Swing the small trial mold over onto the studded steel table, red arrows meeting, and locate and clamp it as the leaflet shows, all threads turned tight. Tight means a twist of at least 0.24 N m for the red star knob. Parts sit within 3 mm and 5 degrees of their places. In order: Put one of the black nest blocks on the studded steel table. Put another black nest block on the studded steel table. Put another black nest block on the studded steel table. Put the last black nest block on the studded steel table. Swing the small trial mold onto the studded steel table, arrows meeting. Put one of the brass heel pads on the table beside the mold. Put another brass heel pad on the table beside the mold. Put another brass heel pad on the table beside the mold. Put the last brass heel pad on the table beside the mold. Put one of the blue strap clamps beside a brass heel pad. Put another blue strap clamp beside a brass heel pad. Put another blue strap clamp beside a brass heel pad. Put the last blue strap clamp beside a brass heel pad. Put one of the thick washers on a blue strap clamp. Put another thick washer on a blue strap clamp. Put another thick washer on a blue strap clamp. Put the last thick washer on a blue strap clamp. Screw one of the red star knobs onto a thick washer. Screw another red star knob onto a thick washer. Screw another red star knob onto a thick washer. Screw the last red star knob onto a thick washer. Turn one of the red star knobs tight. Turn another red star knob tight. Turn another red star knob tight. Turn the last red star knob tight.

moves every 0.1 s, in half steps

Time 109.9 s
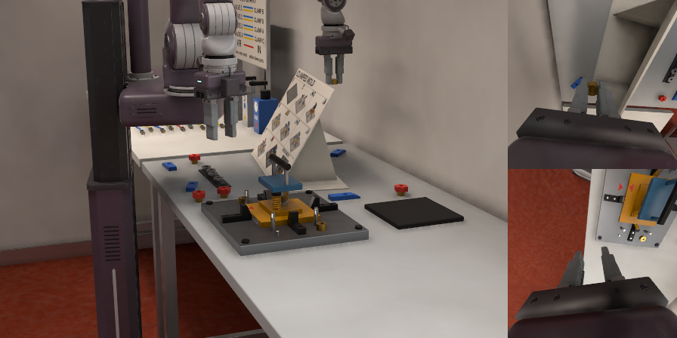C515 R485588648500600500581500559034e473476689 L559586816501600501402501481020e503487813

L468430394
L464448387498502502500
L459468383498502502500
L455484378498504502500
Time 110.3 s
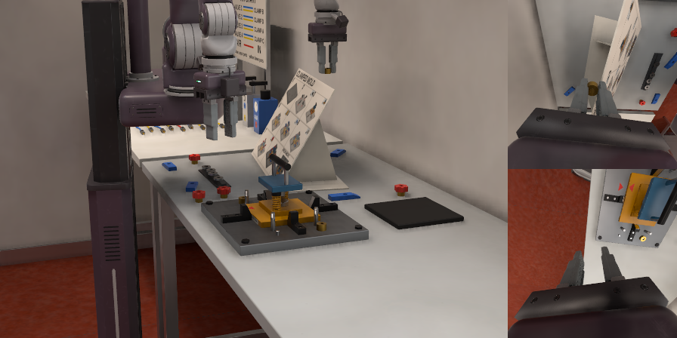C515 R484588648500600500581500559034e473476689 L551575789500600501401501483020e494481803

L455496378
L455510378
L455524380498502502500
L458542387
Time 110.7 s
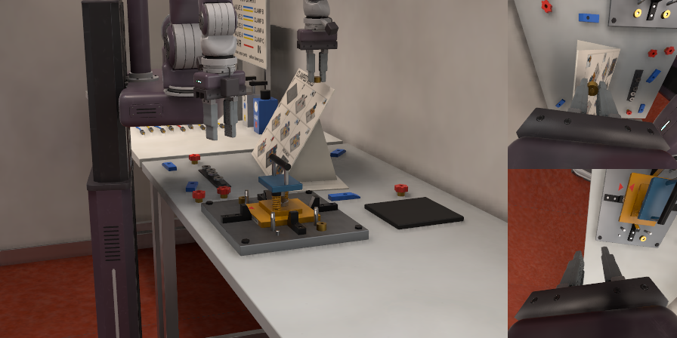C515 R484588648500600500581500559034e473476689 L542577766500600501401500485020e491482792

L463558395496502500500
L468570410496502500500
L472574422
L477570435498502500500
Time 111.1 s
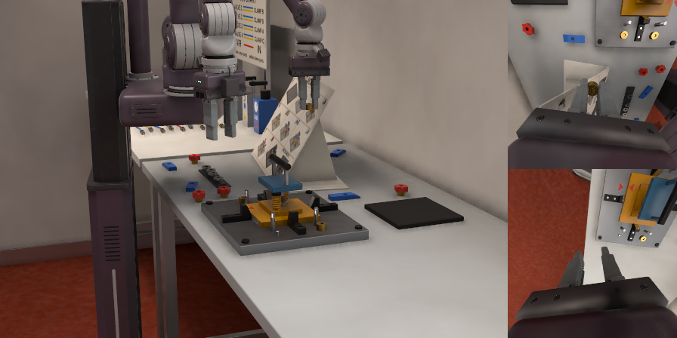C515 R484588648500600500581500559034e472476689 L535593744500600501401500486020e495490779

L482562446
L485552456
L487540468
L492522483498502500500
